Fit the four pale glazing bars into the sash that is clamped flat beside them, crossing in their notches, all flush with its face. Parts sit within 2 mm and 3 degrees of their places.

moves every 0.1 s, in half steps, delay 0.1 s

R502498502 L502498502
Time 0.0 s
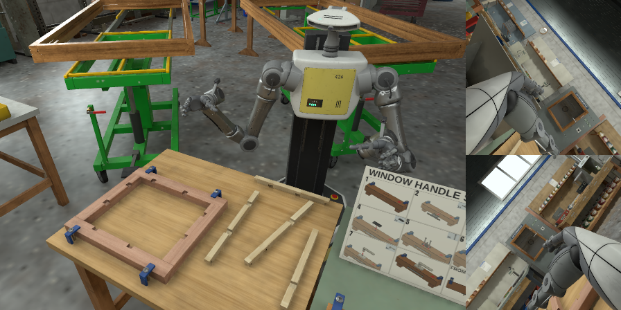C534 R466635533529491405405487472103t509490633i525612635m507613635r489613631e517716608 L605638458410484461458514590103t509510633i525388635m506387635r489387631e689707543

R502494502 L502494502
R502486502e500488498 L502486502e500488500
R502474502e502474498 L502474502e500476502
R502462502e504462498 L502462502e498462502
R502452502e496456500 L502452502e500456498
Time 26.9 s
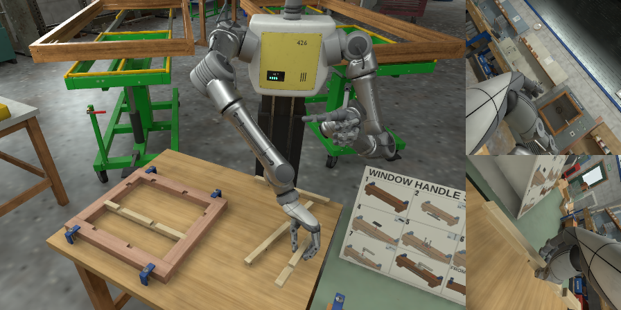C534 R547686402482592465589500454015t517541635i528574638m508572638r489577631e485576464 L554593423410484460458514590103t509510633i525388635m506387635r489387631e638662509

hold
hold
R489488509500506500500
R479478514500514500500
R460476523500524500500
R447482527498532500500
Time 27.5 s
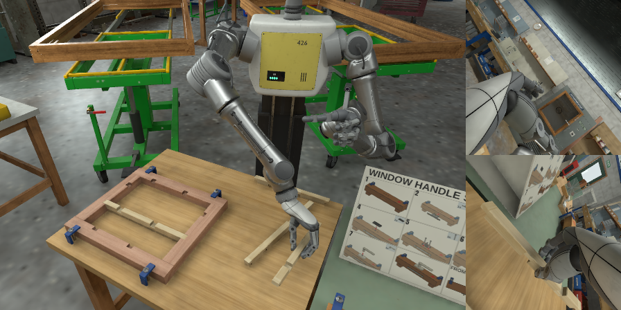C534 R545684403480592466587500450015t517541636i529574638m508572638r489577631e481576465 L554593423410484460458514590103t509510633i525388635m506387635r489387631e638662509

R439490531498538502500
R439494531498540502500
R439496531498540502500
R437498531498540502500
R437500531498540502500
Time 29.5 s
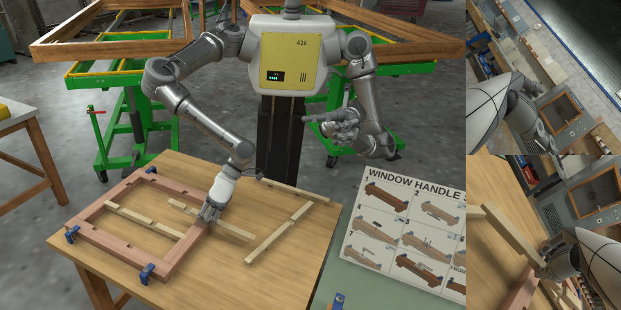C534 R479682431459591508467493406015t517541636i529574638m508572638r489577631e443584478 L554593423410484460458514590103t509510633i525388635m506387635r489387631e638662509

R435498530498540500500
R435498528498540500500
R435498528498540500500
R435498530498540502500
R435498530496538500500
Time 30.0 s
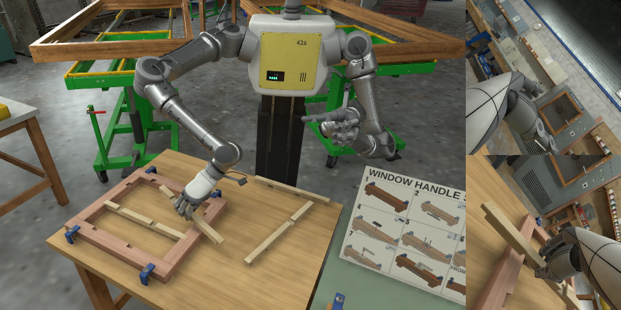C534 R464682438464592519439492421015t517541636i529574638m508572638r489577631e435585484 L554593423410484460458514590103t509510633i525388635m506387635r489387631e638662509

R435496530496538500500e469512529
R435498530496540500500
R435498530496540500500
R435498530496538500500
R435496530496538500500
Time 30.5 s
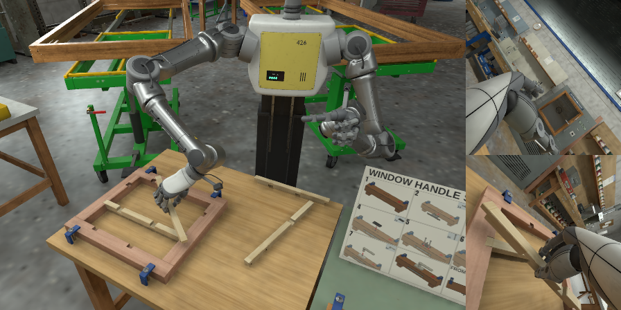C534 R445682446474593527413491451015t517541636i529574638m508572638r489577631e427587491 L554593423410484460458514590103t509510633i525388635m506387635r489387631e638662509

R435496530496540500500
R435496530496540498500
R437498533496538498500
R437498533496538500500
R435496530496538500500
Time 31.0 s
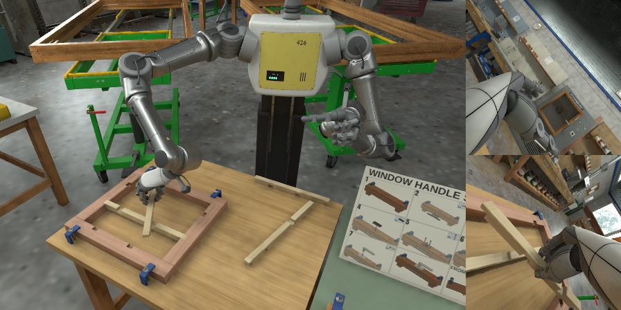C534 R428682453487594531402491484015t517541636i529574638m508572638r489577631e419587500 L553593423410484460458514590103t509510633i525388635m506387635r489387631e638662509

R435496530494538499500
R435496532494538497500
R437498533494538497500
R439500531496538498500
R443504529496534500500
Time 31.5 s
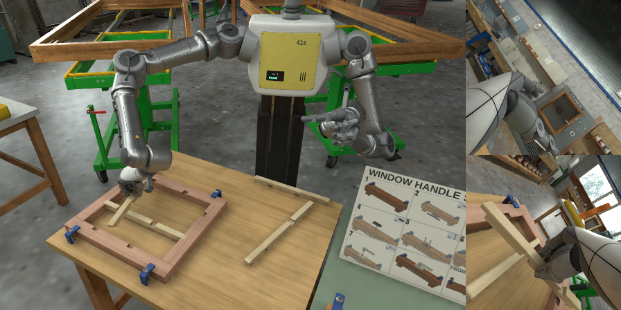C534 R411682460499596529402493519015t517541636i529574638m508572638r489577631e413586508 L553593423410484460458514590103t509510633i525388635m506387635r489387631e638662509

R460516523496526500500
R477528514498514500500
R491532507498506500500
R498526502
R502514502
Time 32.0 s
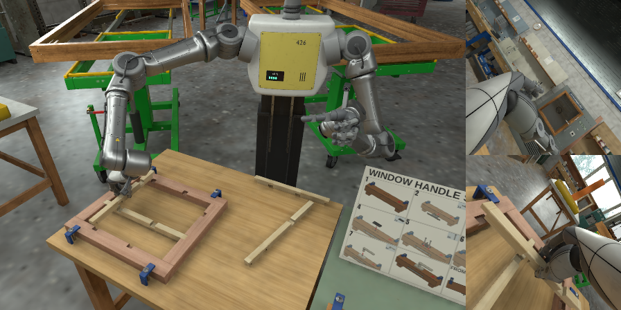C534 R402688464506596527408495538015t517541636i529574638m508572638r489577631e411590511 L553593423410484460458514590103t509510633i525388635m506387635r489387631e638662509

hold
hold
hold
hold
R504498500
R506496499
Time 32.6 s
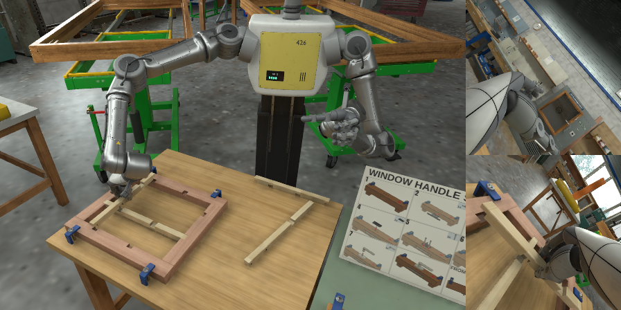C534 R402690464506596526408495538015t517541636i529574638m508572638r489577631e412591511 L553593423410484460458514590103t509510633i525388635m506387635r489387631e638662509

R506496499
R504494498
R502496500
hold
hold
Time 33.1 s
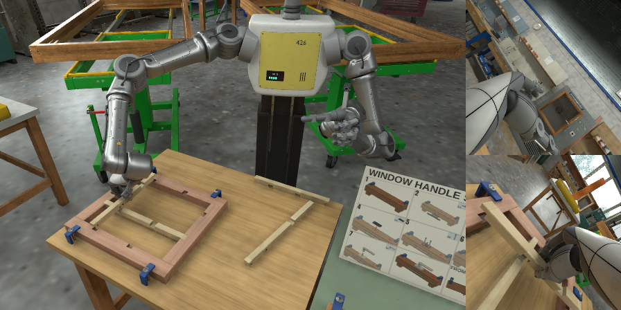C534 R402690464506596526408495538015t517541636i529574638m508572638r489577631e412591510 L553593423410484460458514590103t509510633i525388635m506387635r489387631e638662509

R504500504500502500500
R504504504
R502512504500502500500
R502518502
R502520502
R502520502
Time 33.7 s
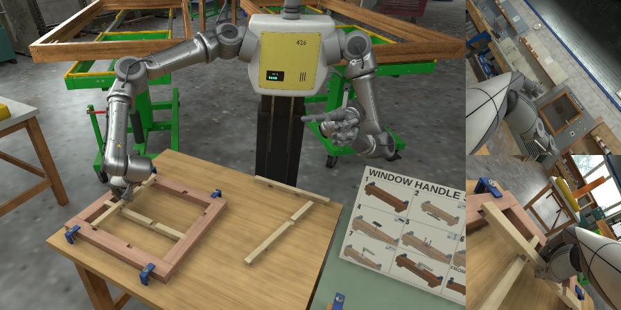C534 R402692464506596526408495539015t517541636i529574638m508572638r489577631e413593510 L553593423410484460458514590103t509510633i525388635m506387635r489387631e638662509

R502518502
R502514502
R502510500
R504508500
hold
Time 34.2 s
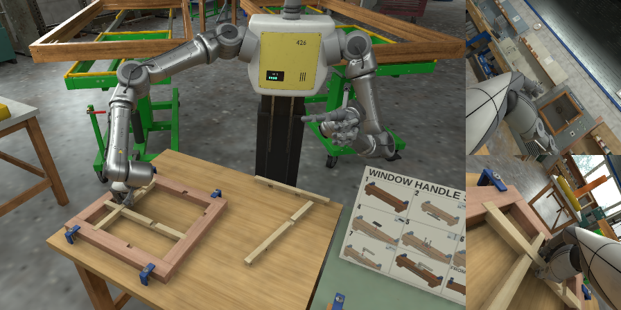C534 R402697464506596526408495539015t517541636i529574638m508572638r489577631e414597509 L553593423410484460458514590103t509510633i525388635m506387635r489387631e638662509

hold
R502500502t501502498i500497499m499492497
R502498502t500501500i500499500m500497499
R504490502t500501500i500501500m500501500
R506476503t500501500r500501500
